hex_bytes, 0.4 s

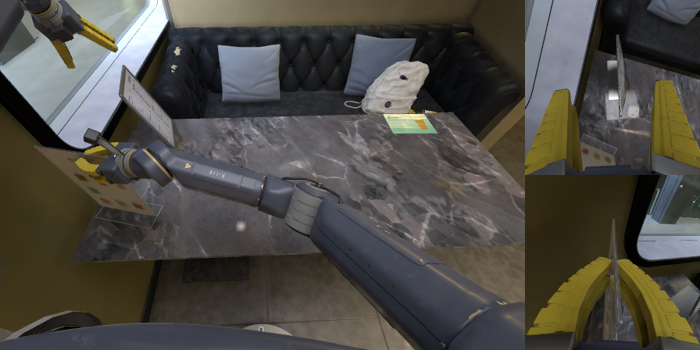R -447 445 405, -94 25 25, 25 -4 97, 3. L -528 331 755, 2 88 47, 91 -21 35, 110. Camera 729, 0 77 63, 100 0 0

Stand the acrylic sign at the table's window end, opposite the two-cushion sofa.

7527E586580D8027FCFEE800801800800800800006
